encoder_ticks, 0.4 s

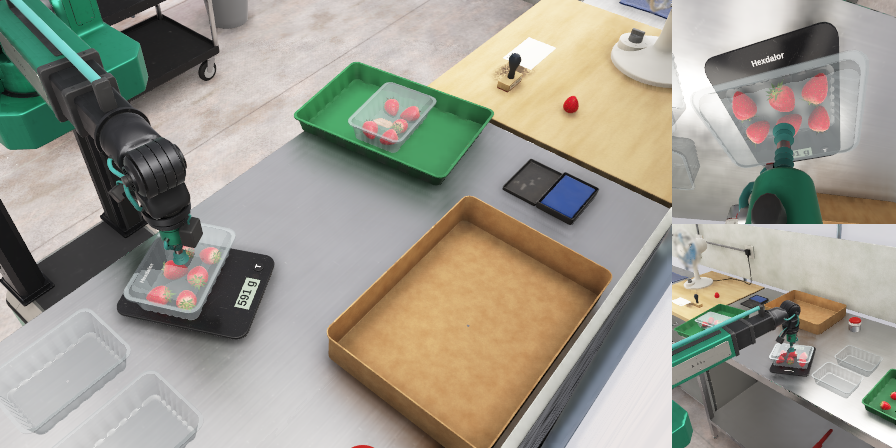R joints 10 94 56 74 0 -94 -37, 648 -110 972, 0 0 -100, -45 90 0, 0. Torso joints 624. Camera 1242 -422 1730, -45 51 -73, 75 66 0
2167,3117,56,74,2049,979,1628,0,624

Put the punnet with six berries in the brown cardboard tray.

2159,3159,62,80,2049,937,1636,0,624
